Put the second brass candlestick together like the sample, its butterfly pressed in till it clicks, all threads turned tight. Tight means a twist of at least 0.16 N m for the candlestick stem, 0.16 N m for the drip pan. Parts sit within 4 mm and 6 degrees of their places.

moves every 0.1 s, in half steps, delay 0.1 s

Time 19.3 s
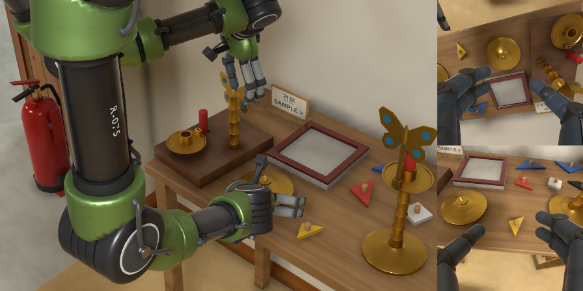C537 R524734512556556561579486440065t500459645i512540646m488540646e462655409 L510699558504600500454502589050t500534645i512468647m488468647e434645512

R496520482500518502500 L542486460501522506500
R497510488 L525490476500514502500
R497504495500506500500
hold
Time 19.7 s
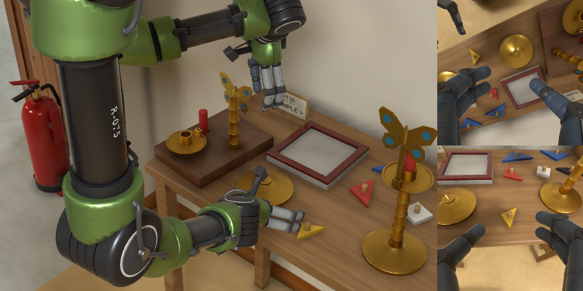C537 R524738508562557554572488431065t500459645i512540646m488540646e461655408 L518697551500600500468500595050t500534645i512468647m488468647e441641510

L500498498
L498498498500500500500
hold
hold
hold
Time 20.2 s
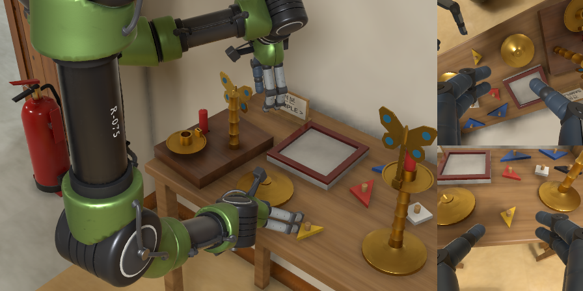C537 R524739508563557553571488430065t500459645i512540646m488540646e461655408 L519697550500600500469500595050t500534645i512468647m488468647e441641510

hold
R498496498 L496498499
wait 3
B501501500
L498498500 B505509503
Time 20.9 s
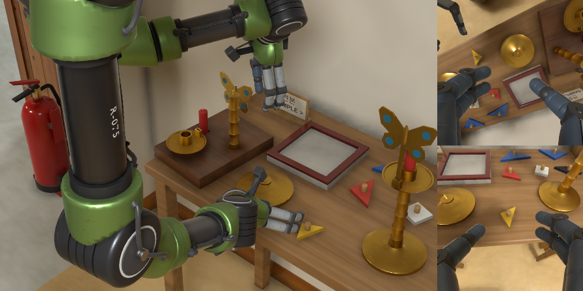C537 R524738508563557554571488430065t500459645i512540646m488540646e461655407 L519697550500600500469500595050t500534645i512468647m488468647e441641510

B511522508
B518536512
R493500514 B523545515
B525548516
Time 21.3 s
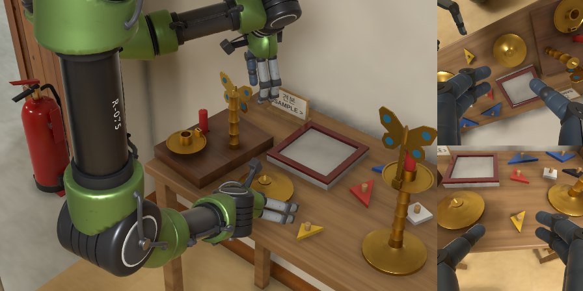C537 R521738517561556555572489432065t500459645i512540646m488540646e460655418 L515696559499600501467499595050t500534645i512468647m488468647e437641520

B524546515
B520538513
B513525509
B505510504
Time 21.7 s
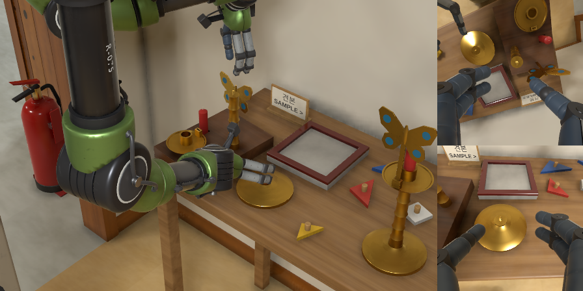C537 R512739547559557557575487435065t500459645i512540646m488540646e456655440 L503697588500600499463501593050t500534645i512468647m488468647e429641541

hold
hold
hold
hold
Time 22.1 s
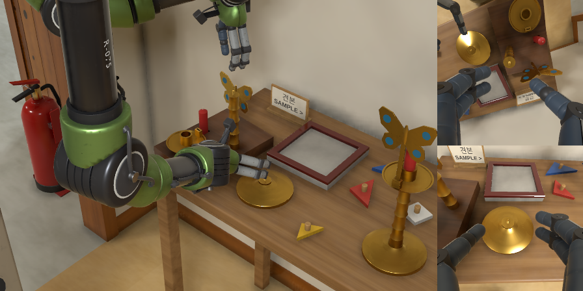C537 R511738547559557558575488435065t500459645i512540646m488540646e455655443 L502696588500600501463499593050t500534645i512468647m488468647e427642544

hold
hold
hold
hold
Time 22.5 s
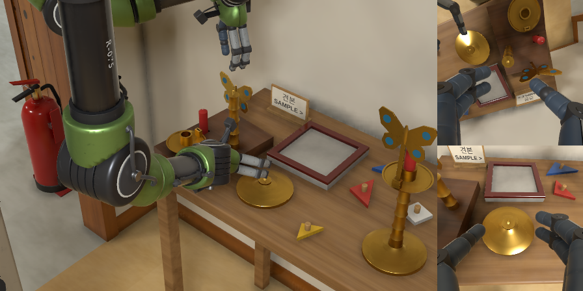C537 R511739549559557558575488436065t500459645i512540646m488540646e455655444 L502697590500600500463500593050t500534645i512468647m488468647e427641544

hold
hold
hold
hold
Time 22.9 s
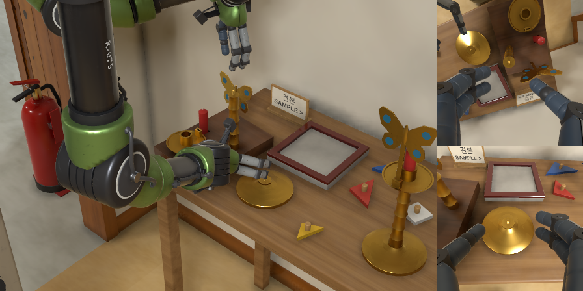C537 R511738548559557558575488435065t500459645i512540646m488540646e455655443 L502697589500600500463500593050t500534645i512468647m488468647e427641544

hold
R498504498 L498504498
R498516498e500518502 L497516497e502518500
R498534498e500536502 L497534497e502536502
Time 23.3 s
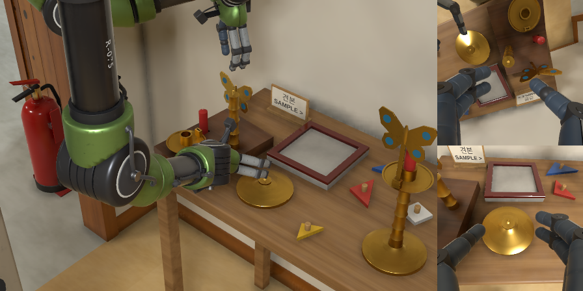C537 R511739548559557558575488435065t500459645i512540646m488540646e455655443 L502697590500600500463500593050t500534645i512468647m488468647e427641544

R498548498e500552502 L498548498e502550502
R498552500e500556500 L498550500e502554502
R498542500e500546500 L498542500e502544502
hold
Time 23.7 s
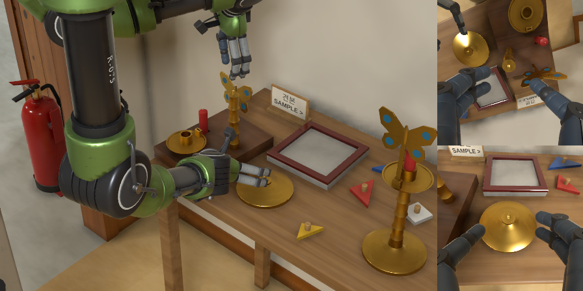C537 R511745548559557558575488435065t500459645i512540646m488540646e455662444 L502703589500600500463500593050t500534645i512468647m488468647e427648544

hold
hold
L498500498
hold
